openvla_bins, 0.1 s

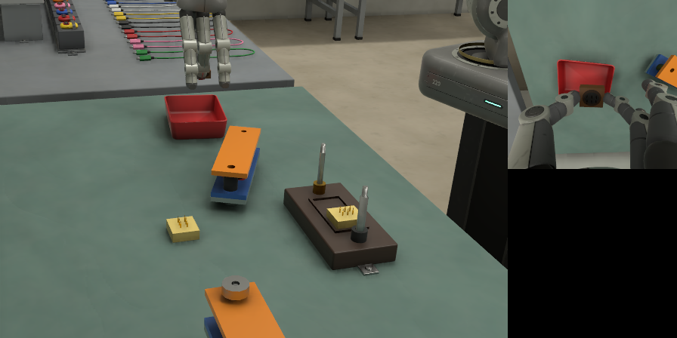R -106 -203 1374, -4 91 41, 25 41 -88, 38, tips 0 -33 176, 30 94 176, 0 28 178, -30 95 176. Camera 552, 5 -90 -43

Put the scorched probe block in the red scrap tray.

126 137 135 128 130 129 40 128 128 128 128 128 128 128 128 128 128 128 128
